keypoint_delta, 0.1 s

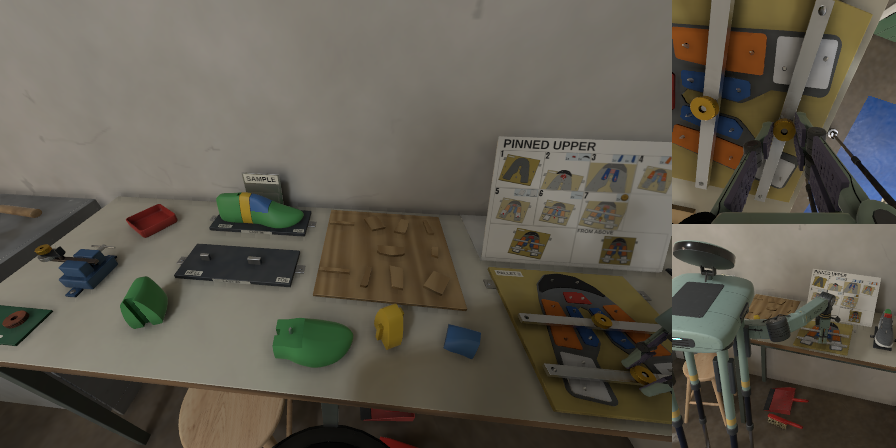R 500 446 171, 0 100 0, 19 0 -98, 26. Base. Camera 490, 0 63 77, 100 0 0

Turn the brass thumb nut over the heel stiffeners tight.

R499501500522500488482500512 B500500500
